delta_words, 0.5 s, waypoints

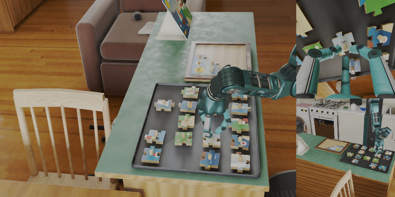R 150 824 975, 0 100 0, 55 0 -84, 22, tips 0 -19 152, 17 10 153, -17 10 153. Base. Camera 879, -4 57 82, 100 7 0

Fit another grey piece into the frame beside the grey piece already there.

R left 1 down 24 away 1 tipaway 0 close 11t500505500i494497500m505497500 B500500500
